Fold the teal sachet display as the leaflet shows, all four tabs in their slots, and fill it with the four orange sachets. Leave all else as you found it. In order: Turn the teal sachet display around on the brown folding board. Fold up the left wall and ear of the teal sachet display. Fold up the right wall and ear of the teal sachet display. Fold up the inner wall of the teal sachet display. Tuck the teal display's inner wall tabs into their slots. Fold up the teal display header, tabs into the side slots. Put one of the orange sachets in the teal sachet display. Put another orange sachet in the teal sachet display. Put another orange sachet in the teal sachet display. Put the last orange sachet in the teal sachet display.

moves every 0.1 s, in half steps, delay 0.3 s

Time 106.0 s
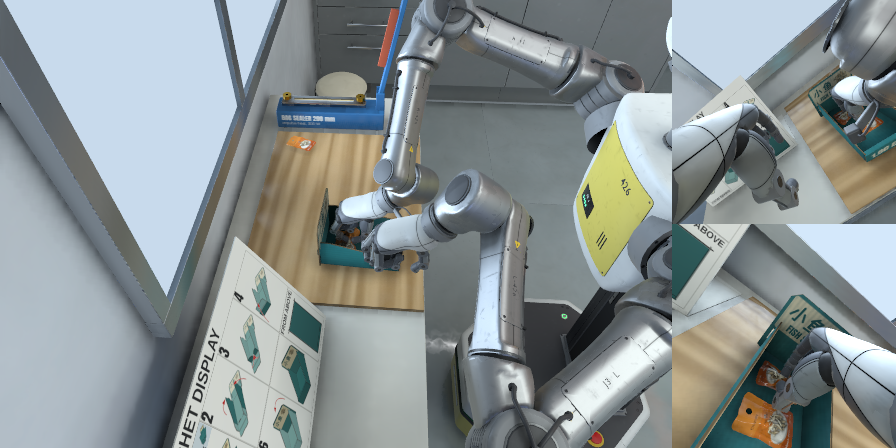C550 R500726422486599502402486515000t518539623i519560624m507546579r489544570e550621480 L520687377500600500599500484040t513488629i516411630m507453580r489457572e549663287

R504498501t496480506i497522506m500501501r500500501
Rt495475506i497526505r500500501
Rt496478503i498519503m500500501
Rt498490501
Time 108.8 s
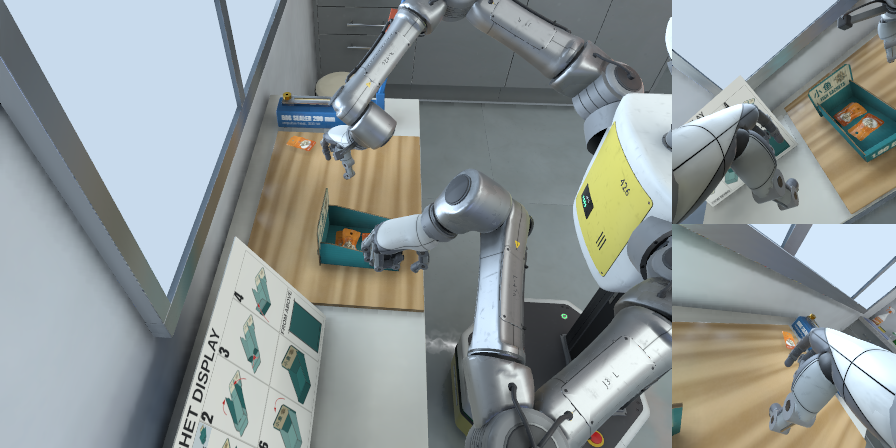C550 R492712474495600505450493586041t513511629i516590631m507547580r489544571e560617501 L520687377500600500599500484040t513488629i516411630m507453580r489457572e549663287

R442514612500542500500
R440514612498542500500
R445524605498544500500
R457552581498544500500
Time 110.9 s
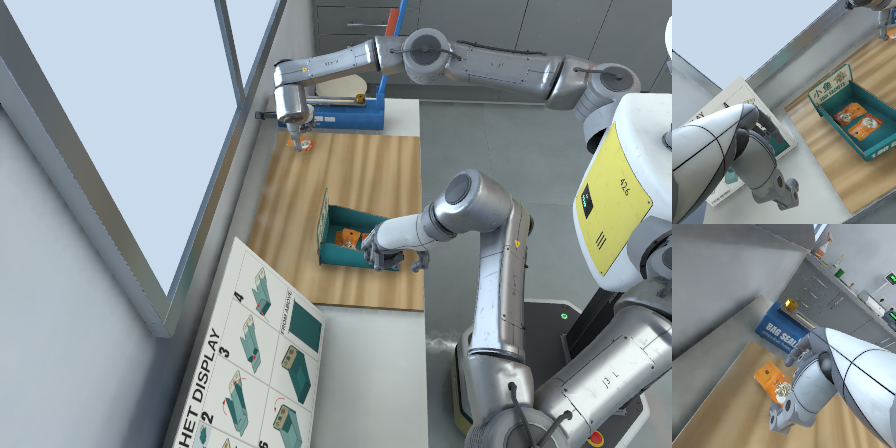C550 R468728517501600503515497599040t513512629i516590631m507547580r489544571e547652494 L520687377500600500599500484040t513488629i516411630m507453580r489457572e549663287

R503508506i501490499
Ri501490500
Rt501506500i501489500
Rt501507500i501495500
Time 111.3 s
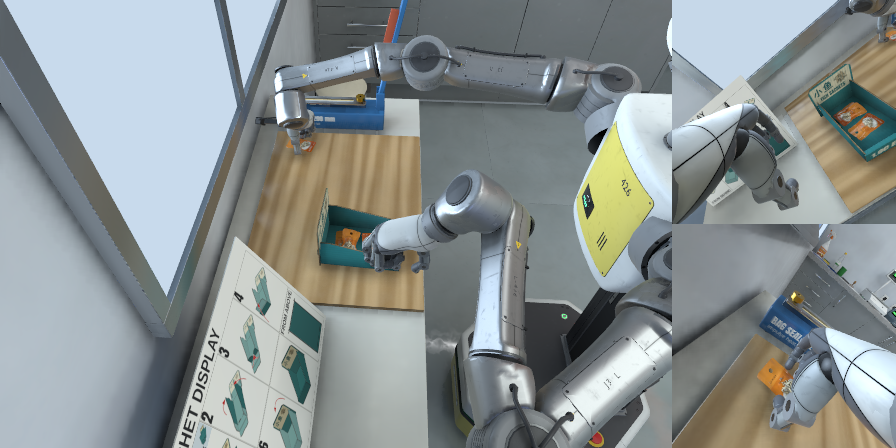C550 R467731516501600502515498599028t515520622i517580624m507547580r489544571e547655493 L520687376500600500599500484040t513488629i516411630m507453580r489457572e549663287

Rt501508501i501494500
Rt502509501i501494500
R504504497t500498500
Rt500502499i501495498
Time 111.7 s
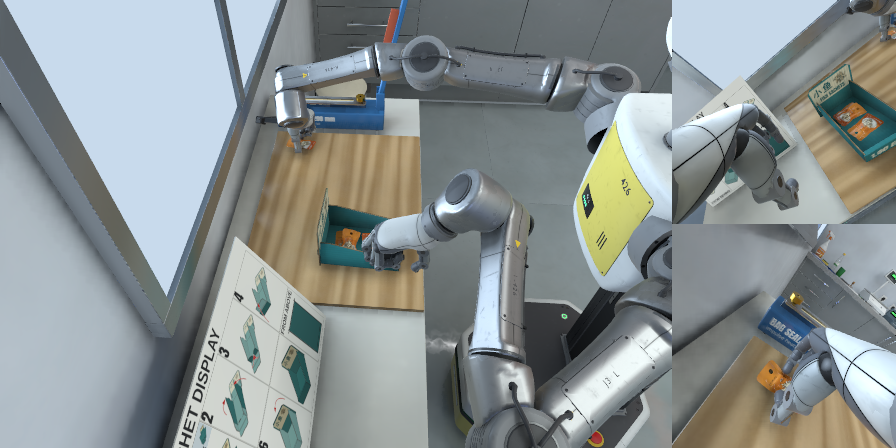C550 R468731518500600503515497599016t516527622i518571624m507547580r489544571e547655493 L520687377500600500599500484040t513488629i516411630m507453580r489457572e549663287

Rt501507498i502490496m500500498r500500498
Rt501513497i502487495m500500496r500500497
Rt501512497i502489496r500500497
Rt500509498m500500497r500500497
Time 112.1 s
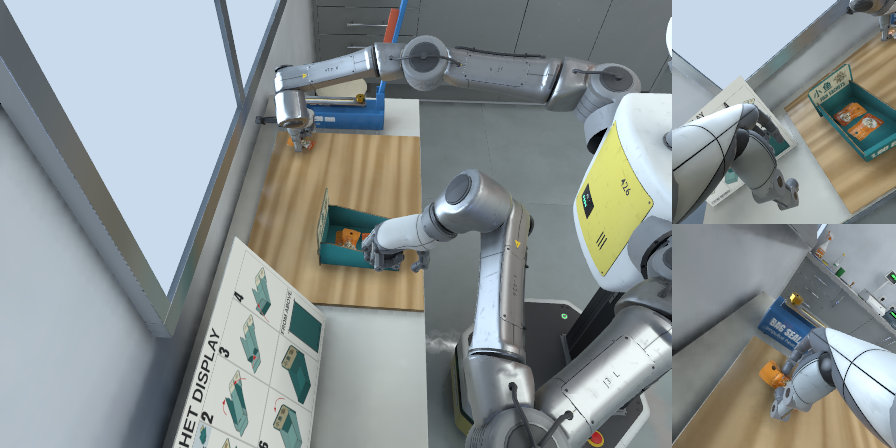C550 R467731518501600503515497599012t516530622i518570625m507547580r489544571e547655493 L520687377500600500599500484040t513488629i516411630m507453580r489457572e549663287

Rt500506499i501495499m500500497r500500497
Rt500504500i500497500m500500497r500500497
R504496499t500503500i500498500m500500497r500501497
R504486499t500502500i500499500m500500497r500501497
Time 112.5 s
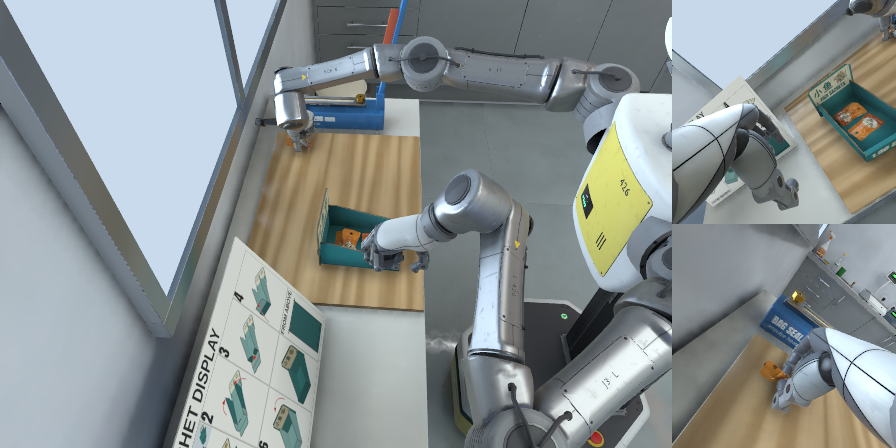C550 R467732517501600503515497599000t518540620i520558620m507547576r489544568e547655493 L520687377500600500599500484040t513488629i516411630m507453580r489457572e549663287

R504470501t500501500i500500501m500500497r500501497
R504436499t499500500i499501501m500501499r500501499
R504414499m500501501r500500501
R504432499m500500503r500499503
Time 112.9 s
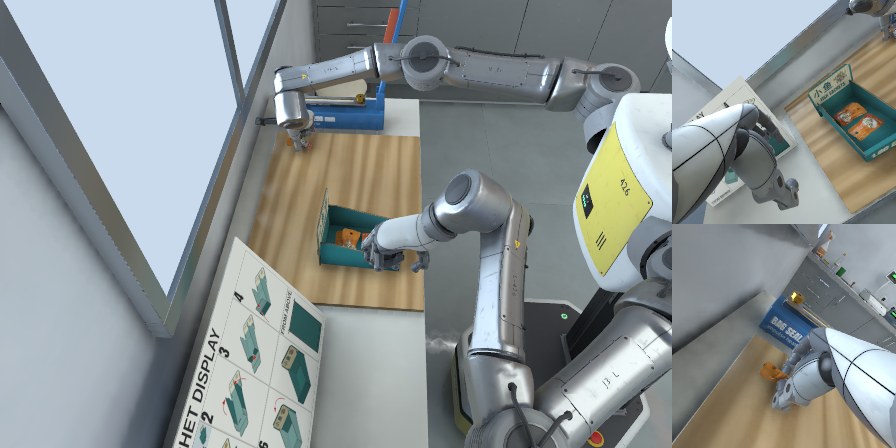C550 R467731517501600503515497599000t518540621i520558622m507547572r489545564e547654493 L520687377500600500599500484040t513488629i516411630m507453580r489457572e549663287

Rt500499501i500500501m500500504r500499504
Ri500500501m500500504
Rm500500504r500500503
hold
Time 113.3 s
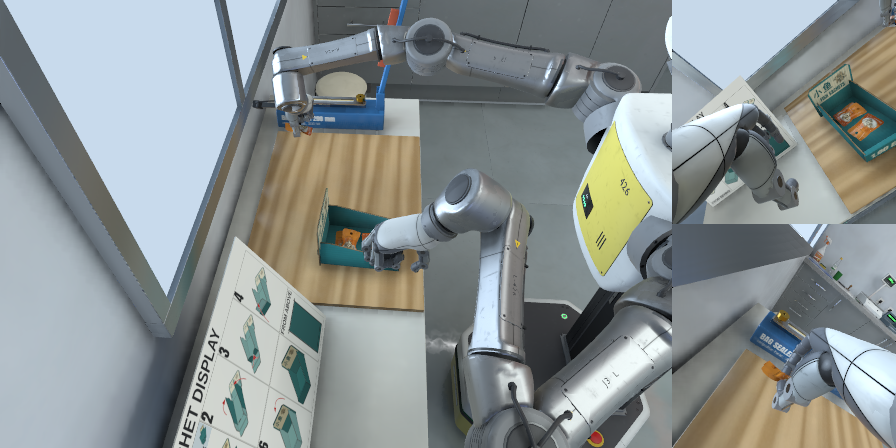C550 R468718517500600503515497599000t518540621i519559623m507547572r489545564e548646495 L520687377500600500599500484040t513488629i516411630m507453580r489457572e549663287

Rm500500502r500500502
R506494501
Rm500500501
R506496501m500500501r500499501
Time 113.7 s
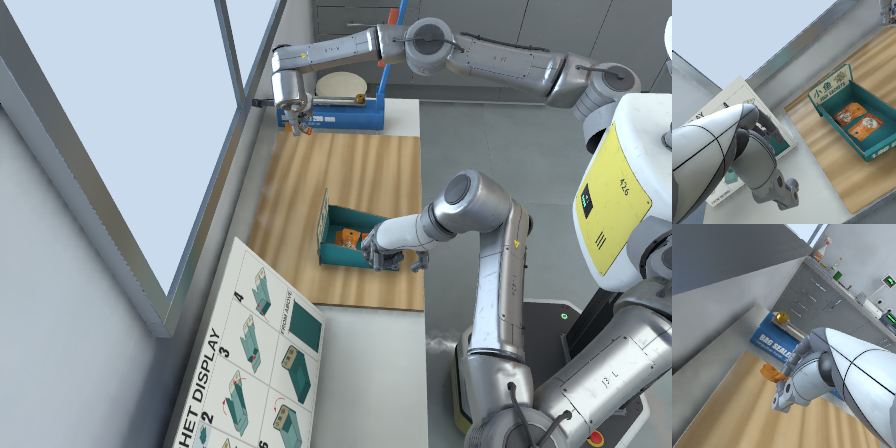C550 R467718517501600503515497599000t518539622i519560624m507547576r489544568e548646495 L520687377500600500599500484040t513488629i516411630m507453580r489457572e549663287

hold
hold
Rm499500501
R510494486500494500500
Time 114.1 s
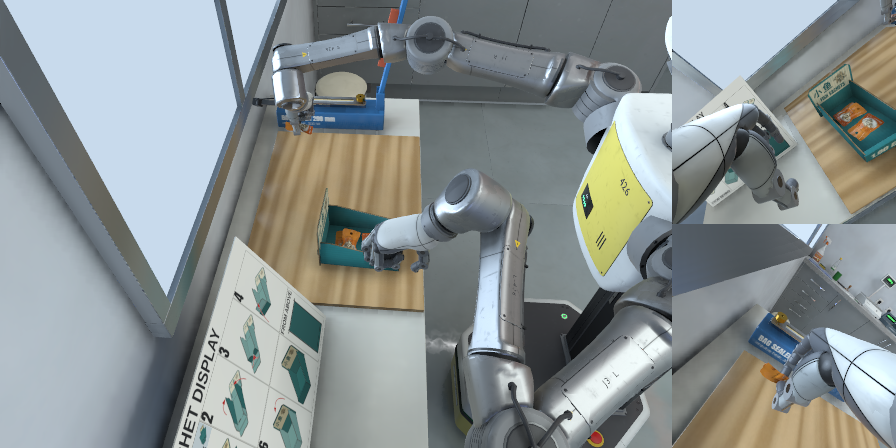C550 R468717518501600503515497599000t518539622i519560624m507547577r489544569e549645495 L520687377500600500599500484040t513488629i516411630m507453580r489457572e549663287

R528482450500476500500
R547470419498462498500
R558462401496454499500
R561464396495452497500
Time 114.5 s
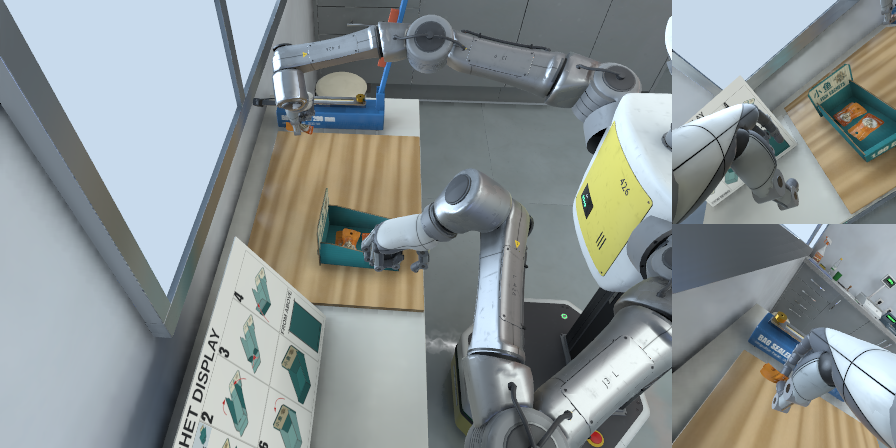C550 R468717517501600503514497599000t518539622i519560624m507547578r489543570e549644496 L520687377500600500599500484040t513488629i516411630m507453580r489457572e549663287

R559464394497450496500e528436511
R557464393497450496500e525442504
R558464392495450497500e523452502
R559466394495450497500e520460501
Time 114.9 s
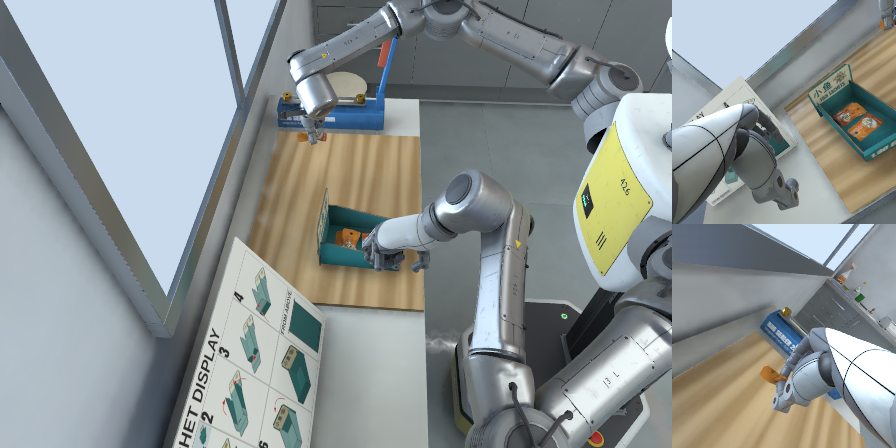C550 R479711498500600502484498599000t518539622i519560624m506547579r489543570e557627504 L520687377500600500599500484040t513488629i516411630m507453580r489457572e549663287

R559464396497450496500e517462495
R559464394497450494500
R558464392497450494500
R556466393495450497500
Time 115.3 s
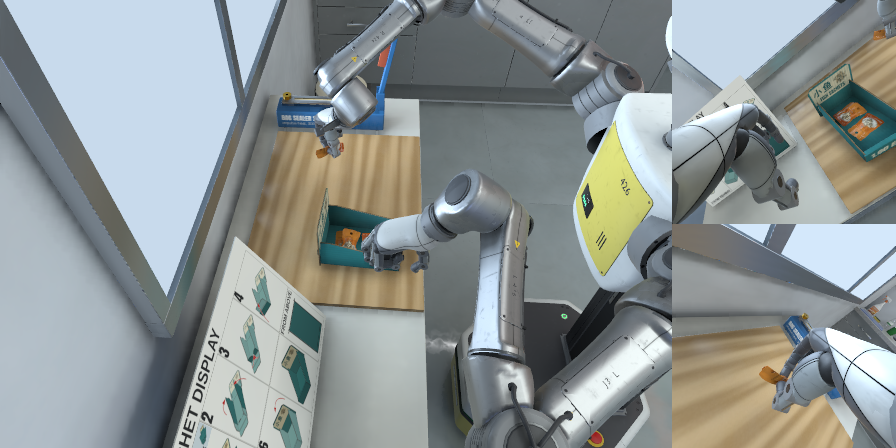C550 R490705477501600501450500587000t518539622i519560624m506547579r489543570e563616505 L520687377500600500599500484040t513488629i516411630m507453580r489457572e549663287

R552476389495448497500
R545492387495448497500
R533514387497448496500e475502460
R523534388495448497500e465516451
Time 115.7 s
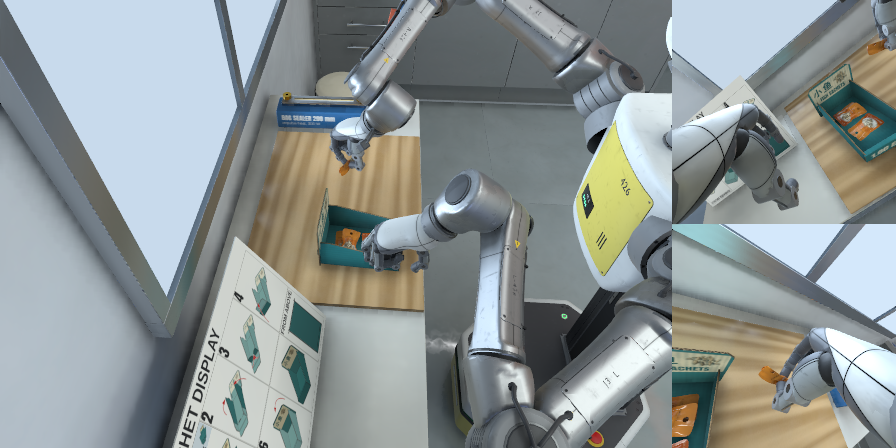C550 R502698455503600500423502564000t518539622i519560624m506547579r489543570e566609503 L520687377500600500599500484040t513488629i516411630m507453580r489457572e549663287

R517558400496454499500
R514580418496462499500
R511596449
R508600478498492500500
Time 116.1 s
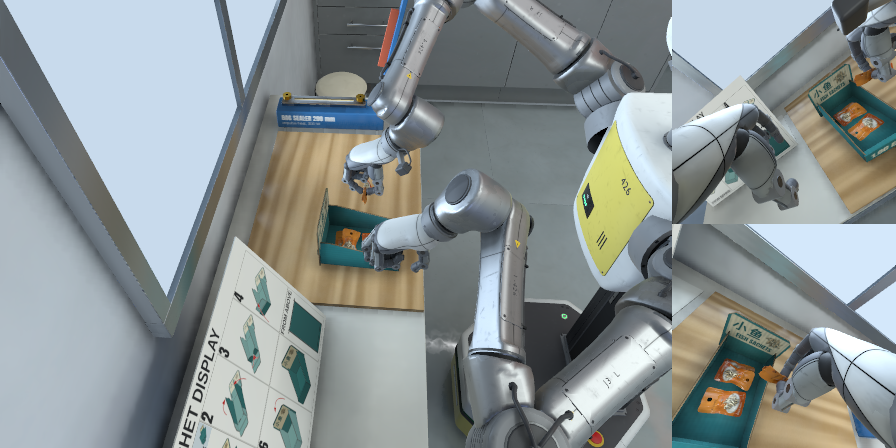C550 R510700432505600500405504532000t518539622i519560624m506547579r489543570e562608496 L520687377500600500599500484040t513488629i516411630m507453580r489457572e549663287

R505582495
R504556499
R504526501
hold
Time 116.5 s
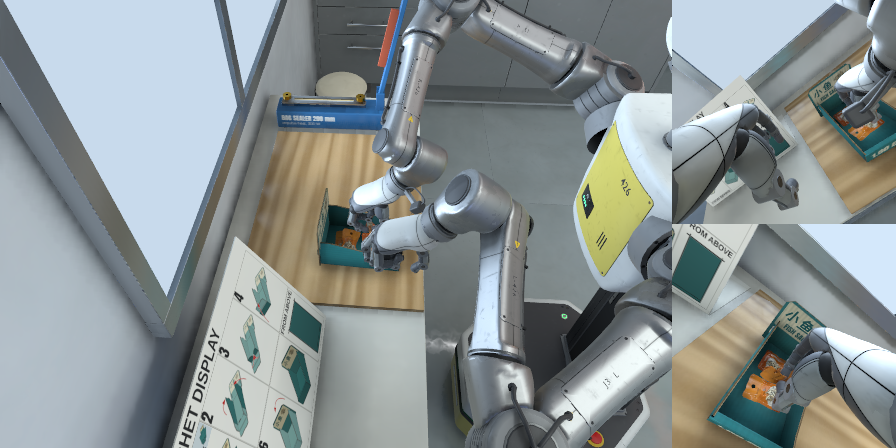C550 R512718421506600500401506515000t518539622i519560624m506547579r489543570e553618488 L520687377500600500599500484040t513488629i516411630m507453580r489457572e549663287

hold
hold
hold
hold
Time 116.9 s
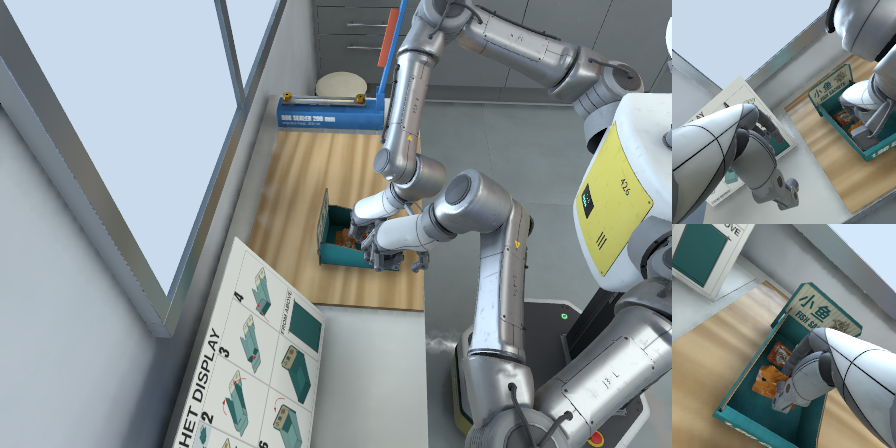C550 R512726421505600500401505515000t518539622i519560624m506547579r489543570e551623486 L520687377500600500599500484040t513488629i516411630m507453580r489457572e549663287

R498500502
hold
hold
hold
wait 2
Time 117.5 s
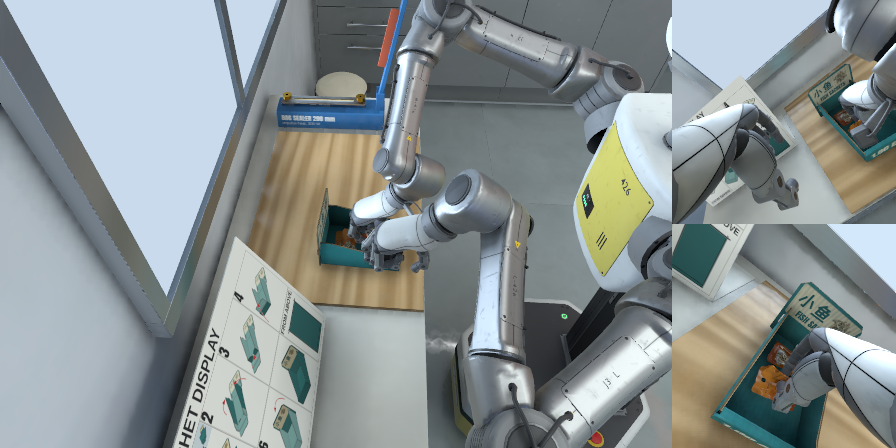C550 R512726421505600500401505515000t518539622i519560624m506547579r489543570e551624487 L520687377500600500599500484040t513488629i516411630m507453580r489457572e549663287

Rt500499501i500502501r500500501
Rt498491503i498511504m500500501
Rt496479506i497524506r500500501
Rt496479505i497526504m500500501r500500501
Rt496480503
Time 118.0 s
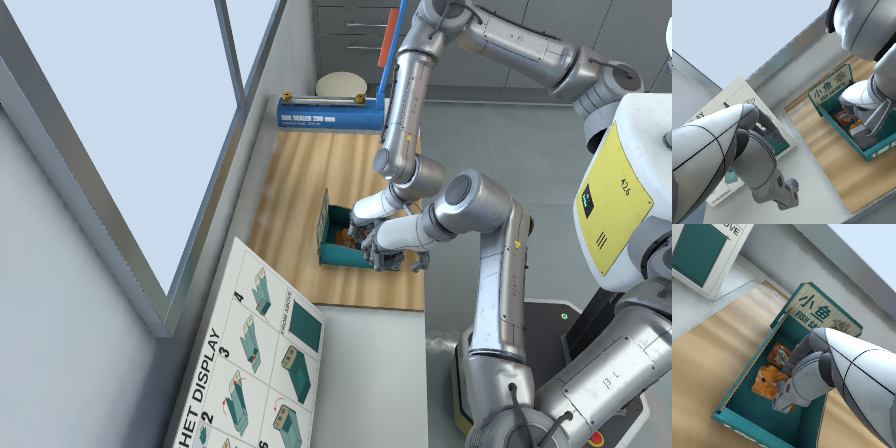C550 R512726421505600500401505515000t518539622i519560624m506547579r489543570e551624487 L520687377500600500599500484040t513488629i516411630m507453580r489457572e549663287

Rt499491501
R500498502
hold
Ri500500501
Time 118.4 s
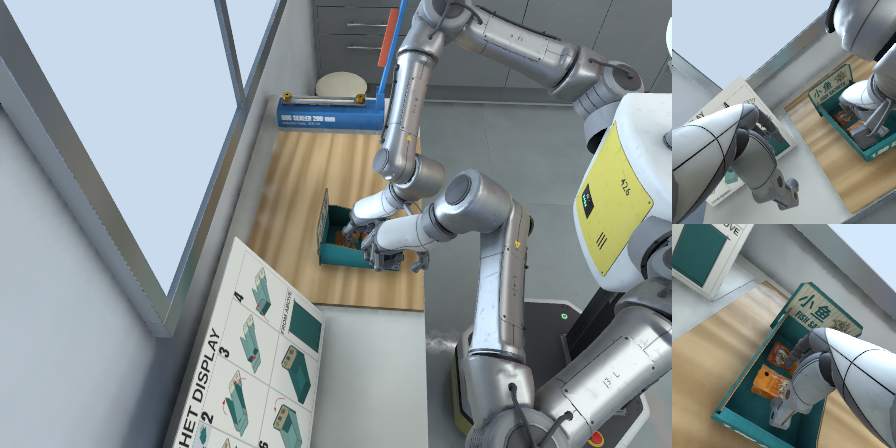C550 R512726421505600500401505515035t513516629i516587630m506547580r489543571e551624487 L520687377500600500599500484040t513488629i516411630m507453580r489457572e549663287

hold
R498498502
R496496503
R496492501
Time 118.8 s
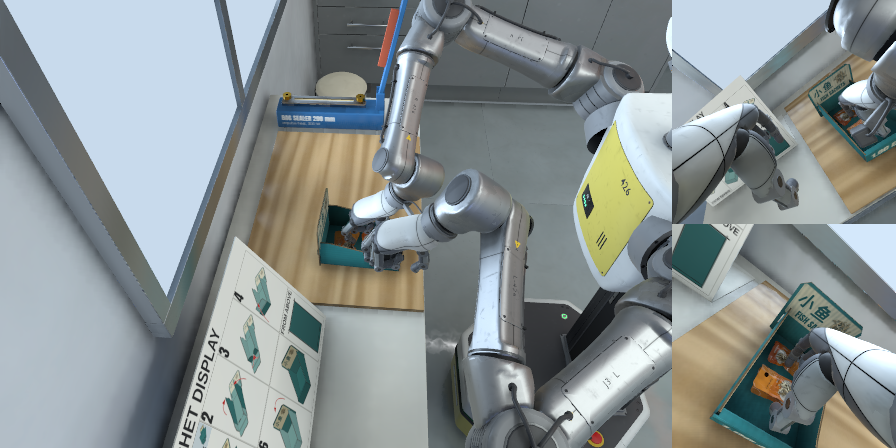C550 R512726421505600500401505515040t513512629i516589630m506547580r489543571e551624487 L520687377500600500599500484040t513488629i516411630m507453580r489457572e549663287

R496488501
R494474503
R492450503500500502500
R493428505e522458510
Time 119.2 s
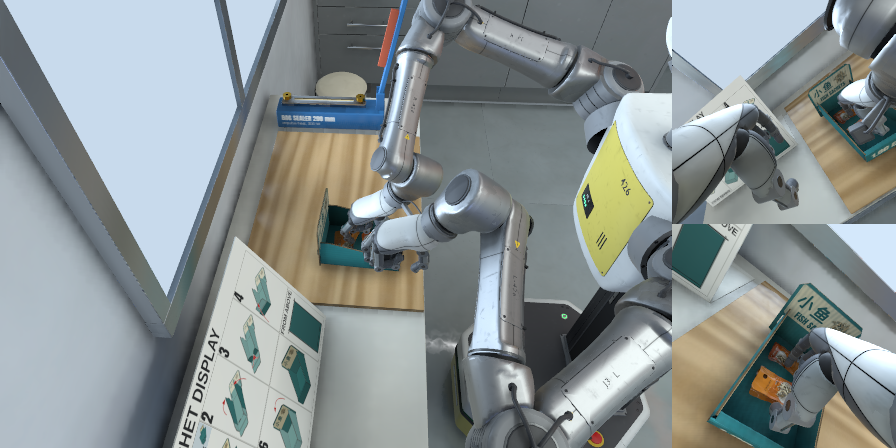C550 R511726421505600500401505515040t513512629i516589630m506547580r489543571e551623487 L520687377500600500599500484040t513488629i516411630m507453580r489457572e549663287

R498414511501500504500
R512418522
R539438540500500502500
R562456554500500502500
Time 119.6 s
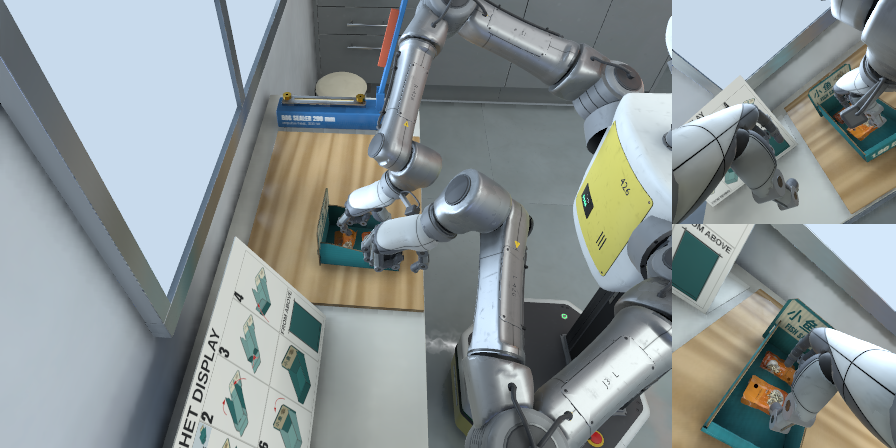C550 R509716422504600500401504515040t513512629i516589630m506547580r489543571e554618488 L520687377500600500599500484040t513488629i516411630m507453580r489457572e549663287

R572466563500500502500
R574468562500500502500
R574468562500500502500e559474561
R561474550e551478548
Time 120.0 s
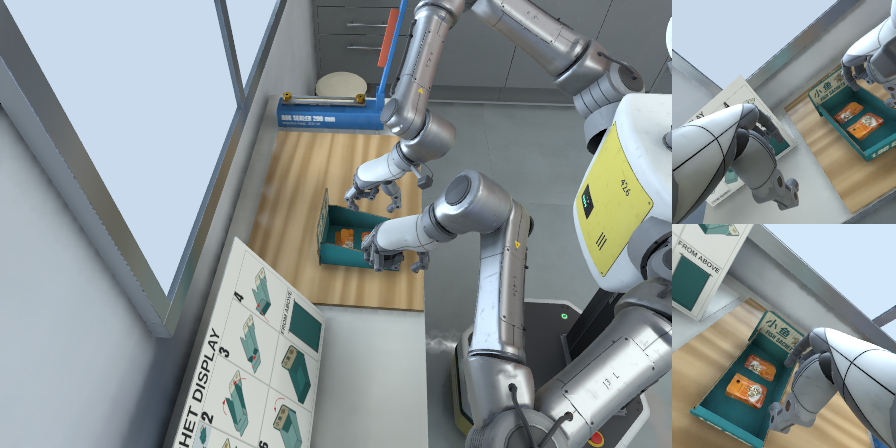C550 R515703429502600500401502515040t513512629i516589630m506547580r489543571e562609497 L520687377500600500599500484040t513488629i516411630m507453580r489457572e549663287

R535486526502500500500
hold
hold
hold
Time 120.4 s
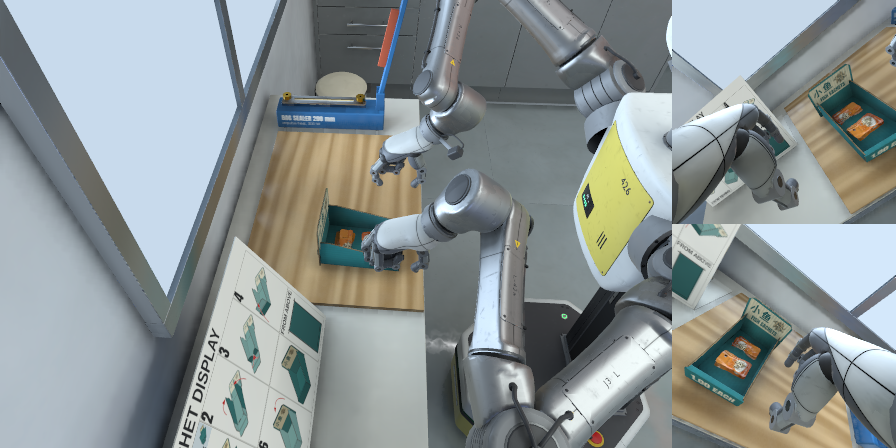C550 R529697441499600500401499515040t513512629i516589630m506547580r489543571e574603510 L520687377500600500599500484040t513488629i516411630m507453580r489457572e549663287

hold
R504498501
R504498501
hold
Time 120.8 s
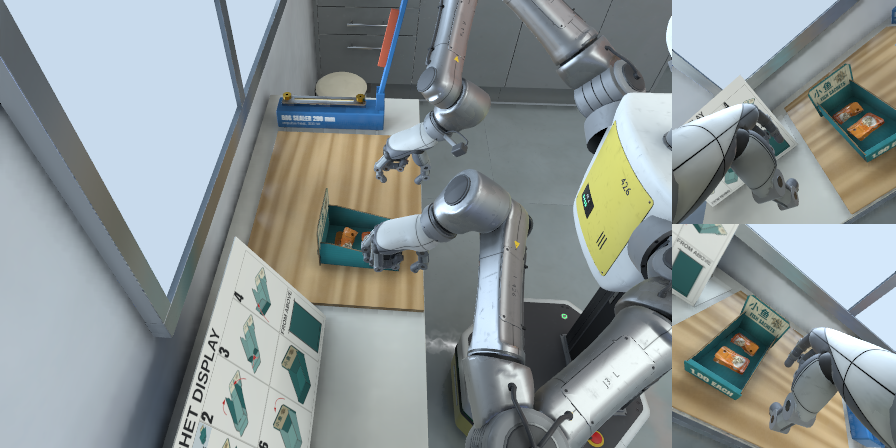C550 R530697442500600500401500515040t513512629i516589630m506547580r489543571e575603511 L520687377500600500599500484040t513488629i516411630m507453580r489457572e549663287

hold
hold
hold
hold
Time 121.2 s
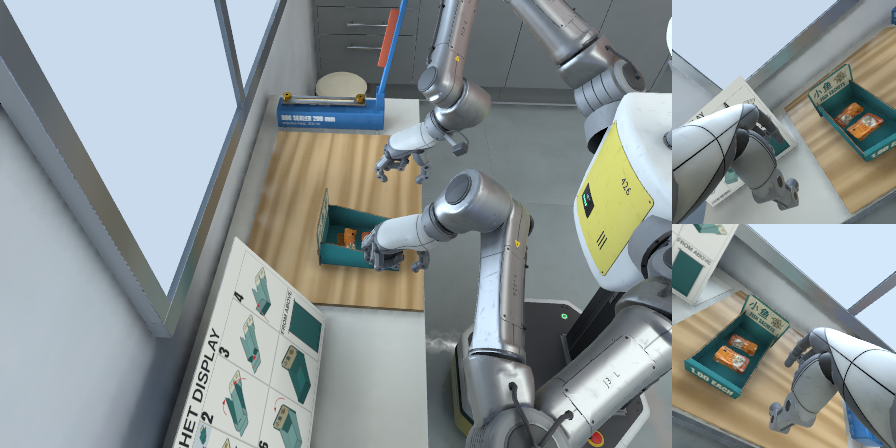C550 R530696442500600501401500515040t513512629i516589630m506547580r489543571e575603511 L520687377500600500599500484040t513488629i516411630m507453580r489457572e549663287

hold
hold
hold
hold
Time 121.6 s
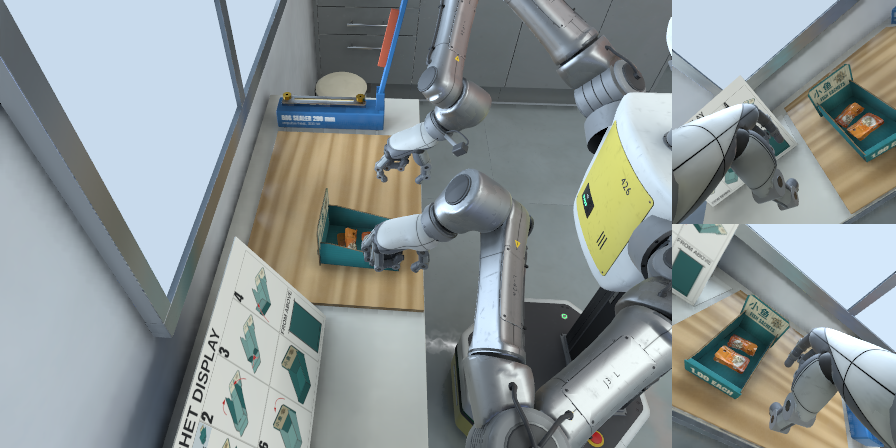C550 R530696442500600501401500515040t513512629i516589630m506547580r489543571e575603511 L520687377500600500599500484040t513488629i516411630m507453580r489457572e549663287

hold
hold
hold
hold
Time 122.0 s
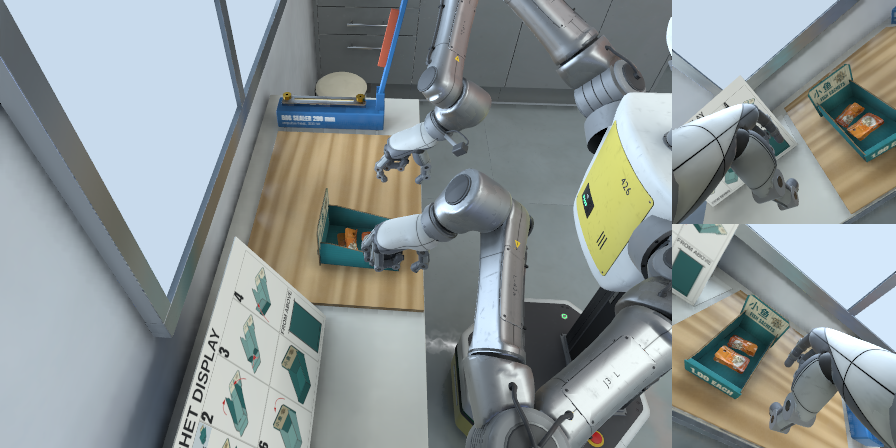C550 R530697442500600501401500515040t513512629i516589630m506547580r489543571e575603511 L520687377500600500599500484040t513488629i516411630m507453580r489457572e549663287

hold
hold
hold
hold
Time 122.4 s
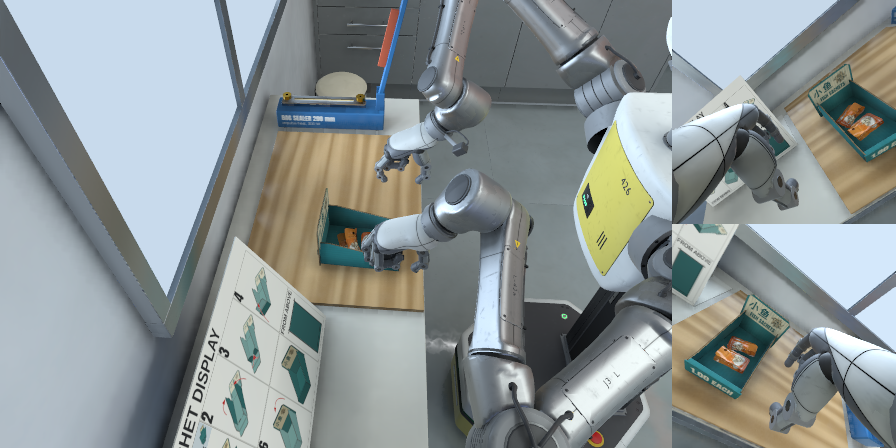C550 R530697442500600501401500515040t513512629i516589630m506547580r489543571e575603511 L520687377500600500599500484040t513488629i516411630m507453580r489457572e549663287

hold
hold
hold
hold
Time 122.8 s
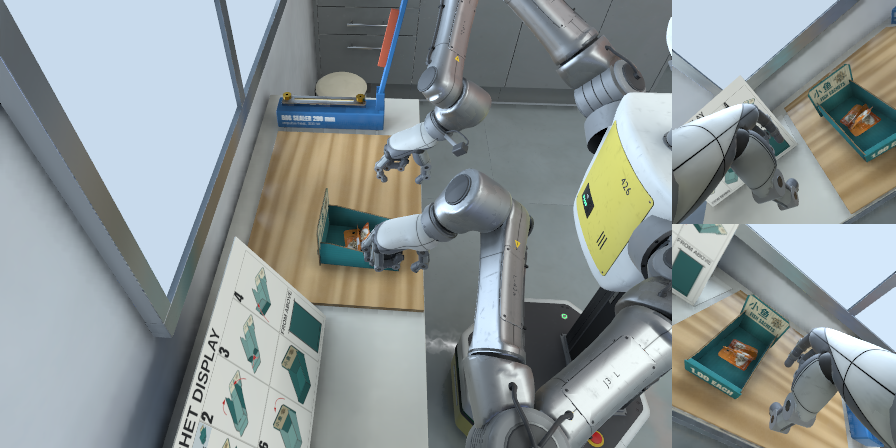C550 R530697442500600501401500515040t513512629i516589630m506547580r489543571e575603511 L520687377500600500599500484040t513488629i516411630m507453580r489457572e549663287

hold
hold
hold
hold
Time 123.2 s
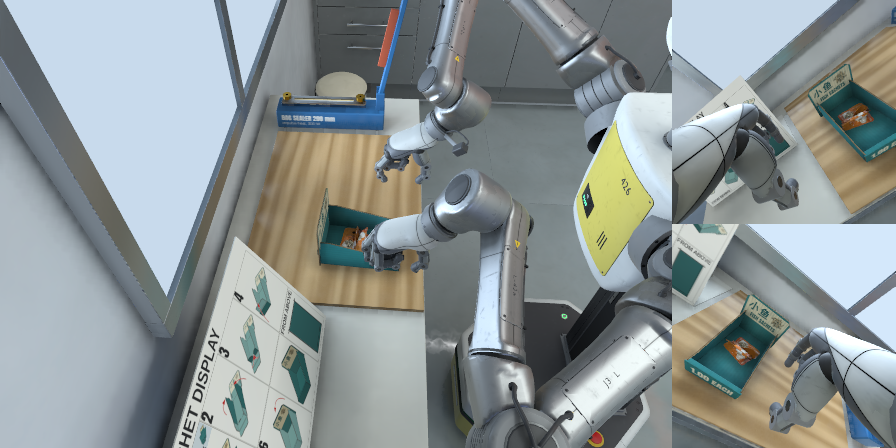C550 R530697442500600501401500515040t513512629i516589630m506547580r489543571e575603511 L520687377500600500599500484040t513488629i516411630m507453580r489457572e549663287

hold
hold
hold
hold
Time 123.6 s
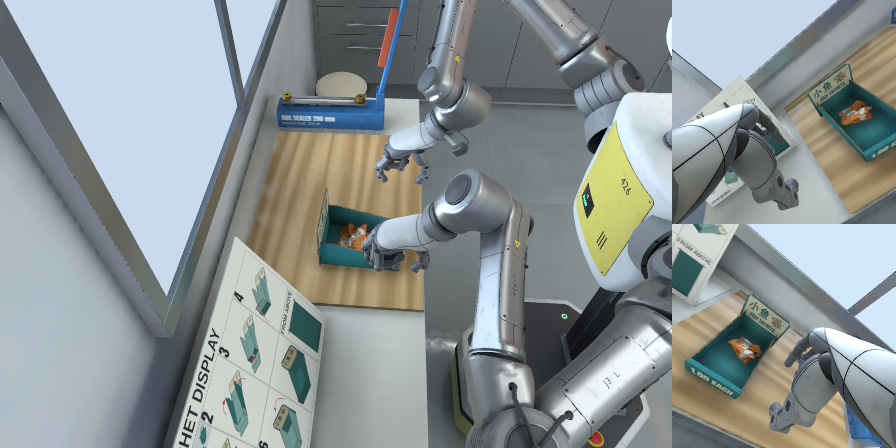C550 R530697442500600501401500515040t513512629i516589630m506547580r489543571e575603511 L520687377500600500599500484040t513488629i516411630m507453580r489457572e549663287

hold
hold
hold
hold
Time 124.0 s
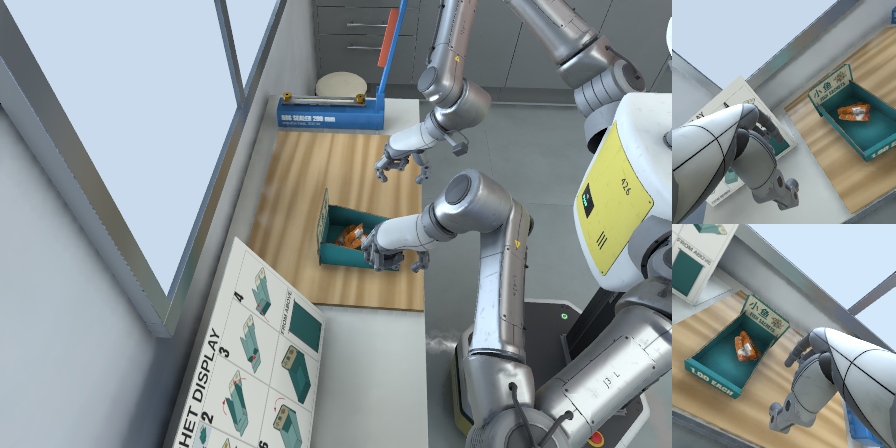C550 R530697442500600501401500515040t513512629i516589630m506547580r489543571e575603511 L520687377500600500599500484040t513488629i516411630m507453580r489457572e549663287

hold
hold
hold
hold
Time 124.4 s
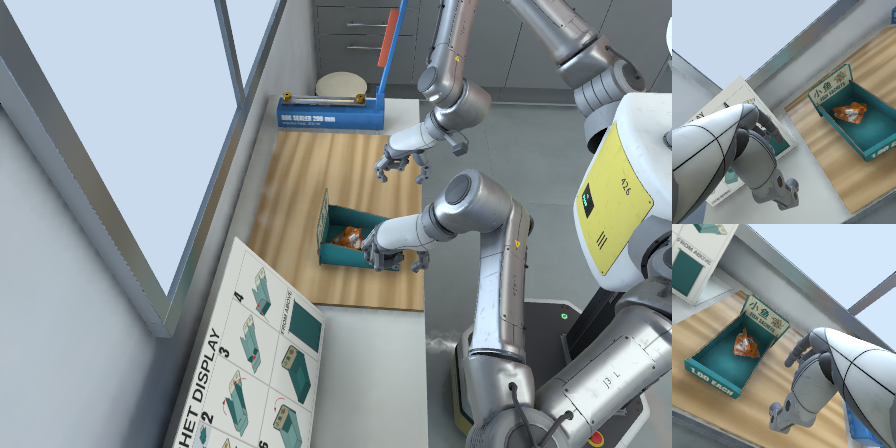C550 R530697442500600501401500515040t513512629i516589630m506547580r489543571e575603511 L520687377500600500599500484040t513488629i516411630m507453580r489457572e549663287

hold
hold
hold
hold
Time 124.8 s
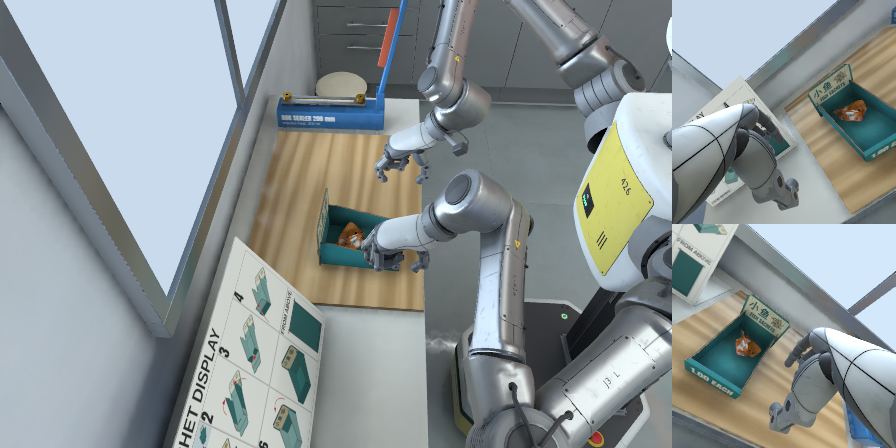C550 R530697442500600501401500515040t513512629i516589630m506547580r489543571e575603511 L520687377500600500599500484040t513488629i516411630m507453580r489457572e549663287

hold
hold
hold
hold
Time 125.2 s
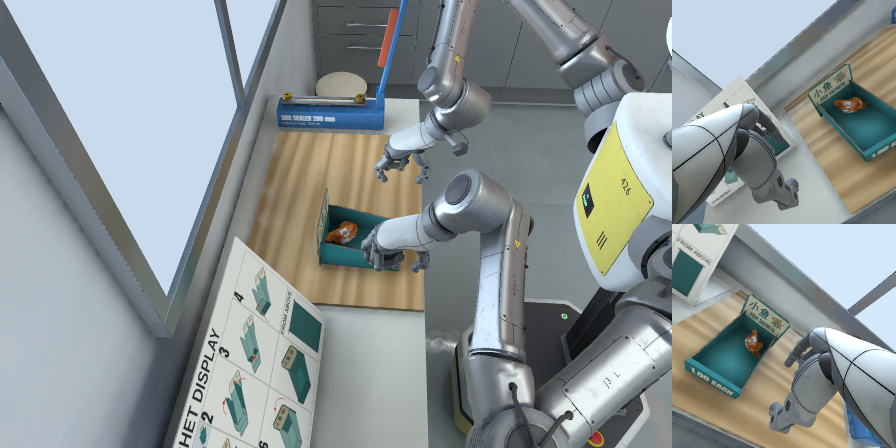C550 R530697442500600501401500515040t513512629i516589630m506547580r489543571e575603511 L520687377500600500599500484040t513488629i516411630m507453580r489457572e549663287

hold
hold
hold
hold
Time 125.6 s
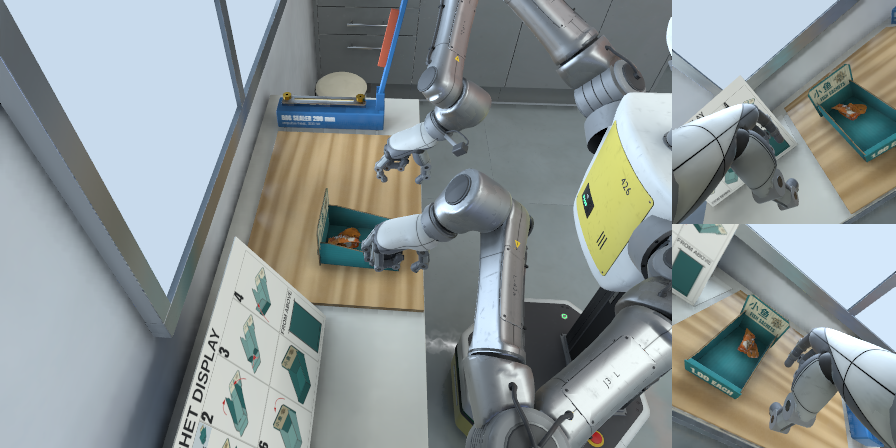C550 R530697442500600501401500515040t513512629i516589630m506547580r489543571e575603511 L520687377500600500599500484040t513488629i516411630m507453580r489457572e549663287

hold
hold
hold
hold
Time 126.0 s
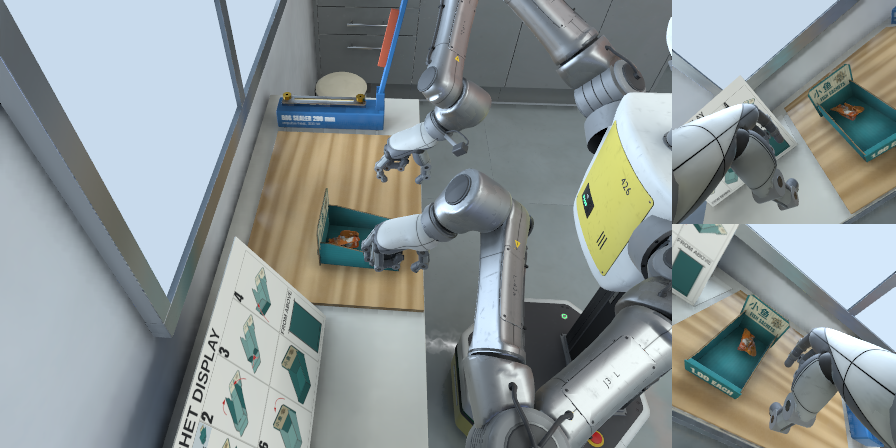C550 R530697442500600501401500515040t513512629i516589630m506547580r489543571e575603511 L520687377500600500599500484040t513488629i516411630m507453580r489457572e549663287

hold
hold
hold
hold
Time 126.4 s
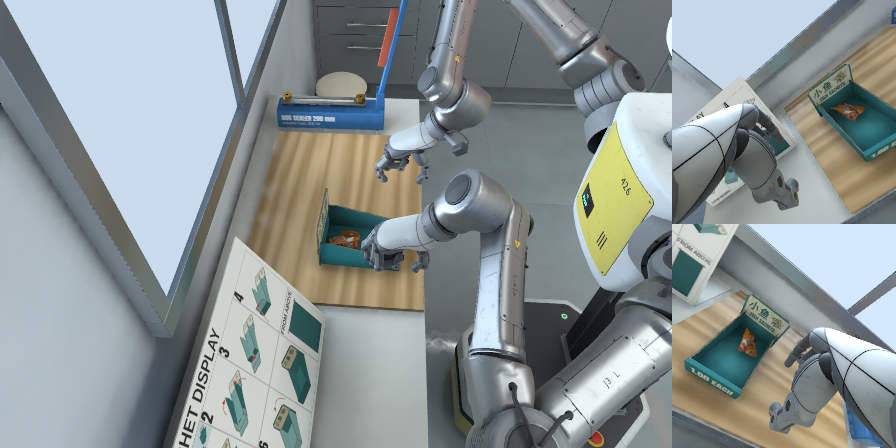C550 R530697442500600501401500515040t513512629i516589630m506547580r489543571e575603511 L520687377500600500599500484040t513488629i516411630m507453580r489457572e549663287

hold
hold
hold
hold
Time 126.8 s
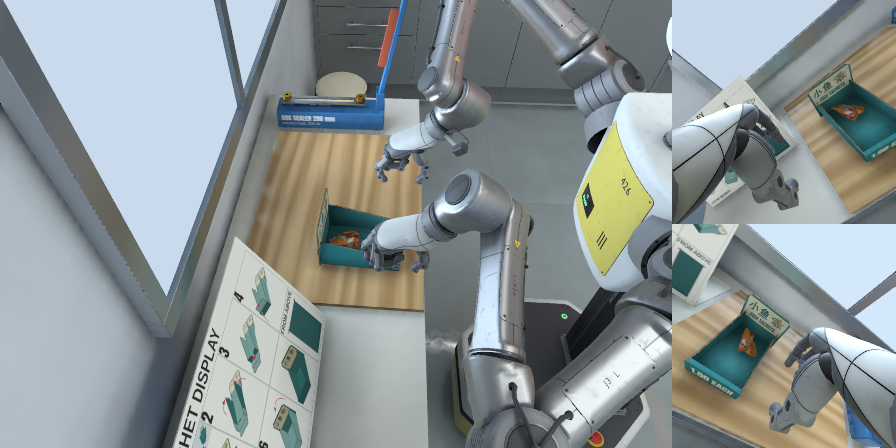C550 R530697442500600501401500515040t513512629i516589630m506547580r489543571e575603511 L520687377500600500599500484040t513488629i516411630m507453580r489457572e549663287

hold
hold
hold
hold
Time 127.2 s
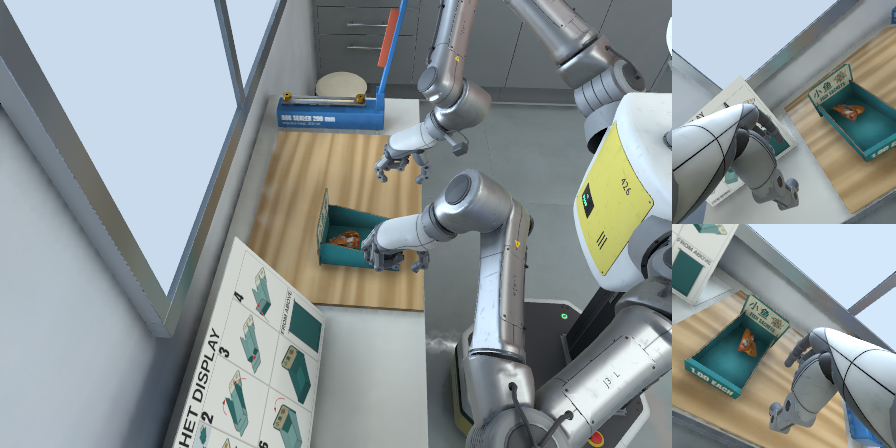C550 R530697442500600501401500515040t513512629i516589630m506547580r489543571e575603511 L520687377500600500599500484040t513488629i516411630m507453580r489457572e549663287

hold
hold
hold
hold
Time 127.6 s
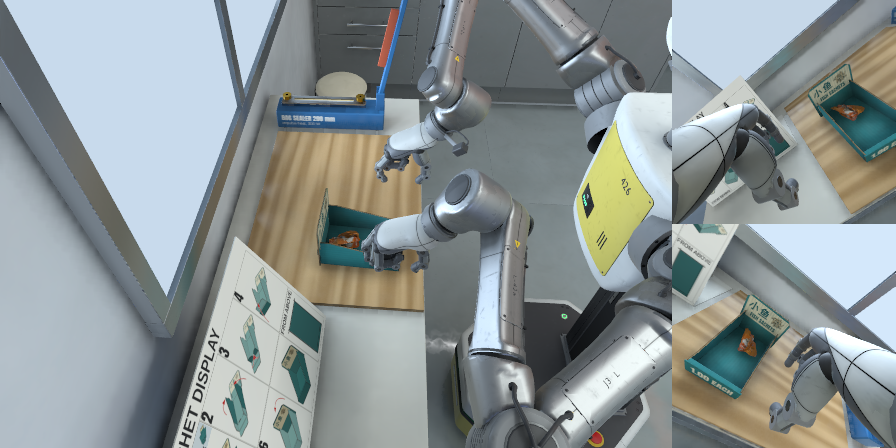C550 R530697442500600501401500515040t513512629i516589630m506547580r489543571e575603511 L520687377500600500599500484040t513488629i516411630m507453580r489457572e549663287

hold
hold
hold
hold
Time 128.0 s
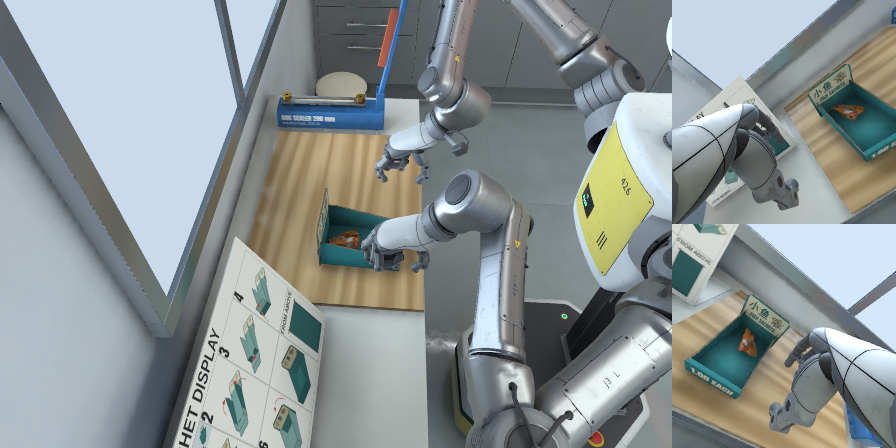C550 R530697442500600501401500515040t513512629i516589630m506547580r489543571e575603511 L520687377500600500599500484040t513488629i516411630m507453580r489457572e549663287

hold
hold
hold
hold
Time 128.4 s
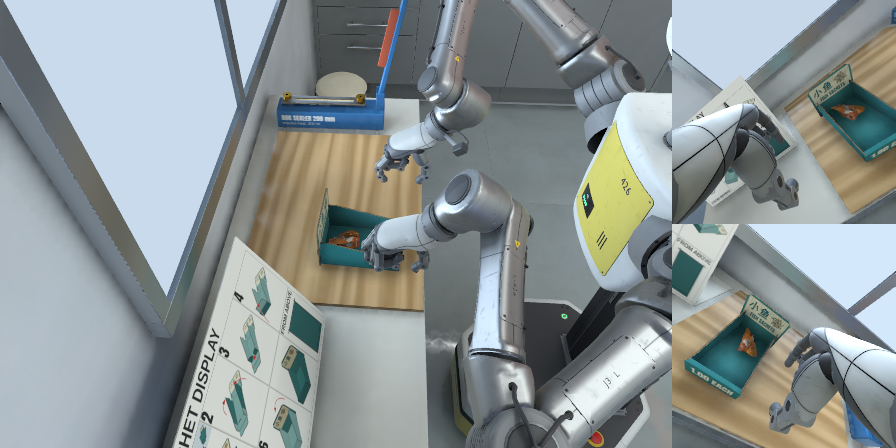C550 R530697442500600501401500515040t513512629i516589630m506547580r489543571e575603511 L520687377500600500599500484040t513488629i516411630m507453580r489457572e549663287

hold
hold
hold
hold
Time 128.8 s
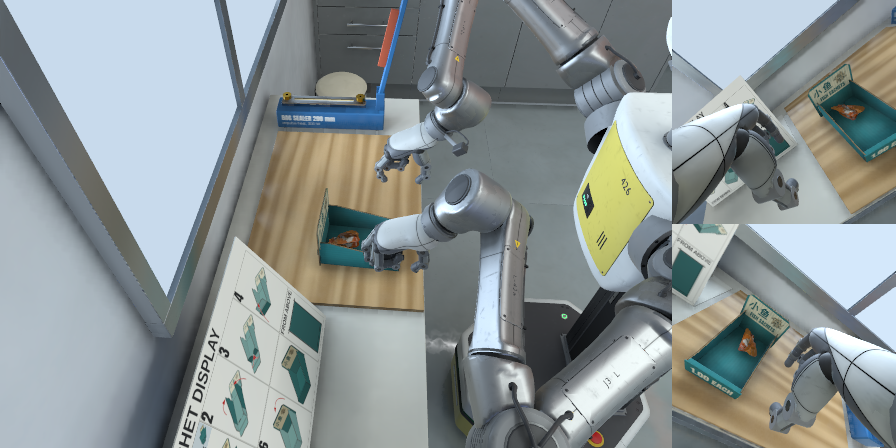C550 R530697442500600501401500515040t513512629i516589630m506547580r489543571e575603511 L520687377500600500599500484040t513488629i516411630m507453580r489457572e549663287

hold
hold
hold
hold
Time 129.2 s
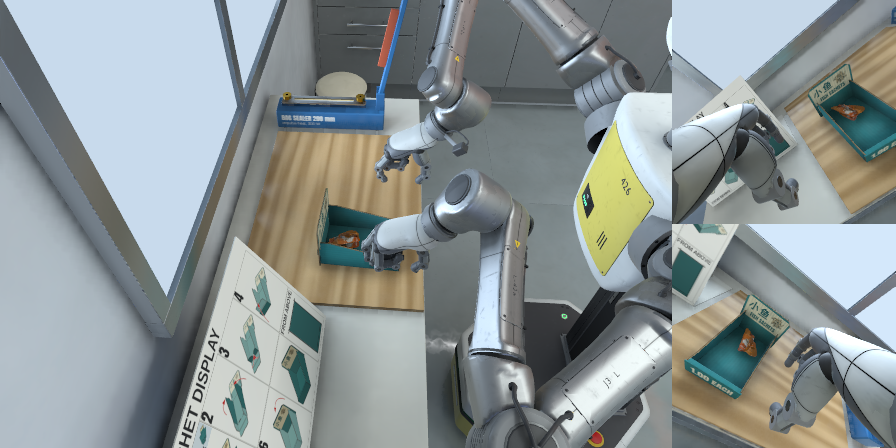C550 R530697442500600501401500515040t513512629i516589630m506547580r489543571e575603511 L520687377500600500599500484040t513488629i516411630m507453580r489457572e549663287

hold
hold
hold
hold
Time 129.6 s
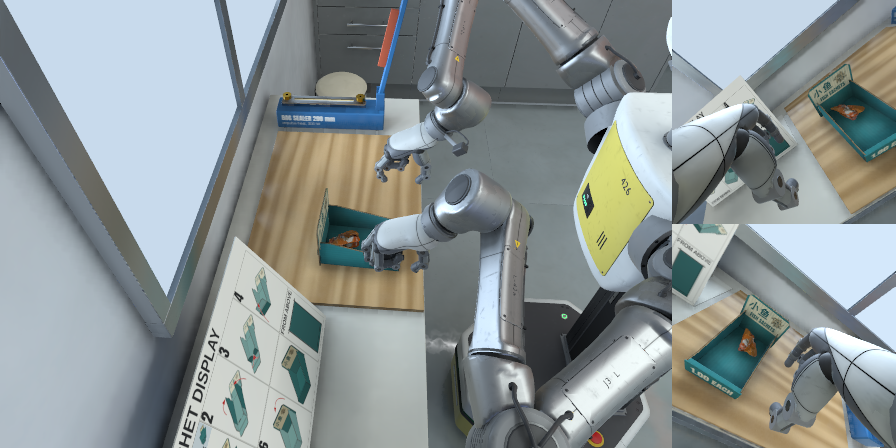C550 R530697442500600501401500515040t513512629i516589630m506547580r489543571e575603511 L520687377500600500599500484040t513488629i516411630m507453580r489457572e549663287

hold
hold
hold
hold
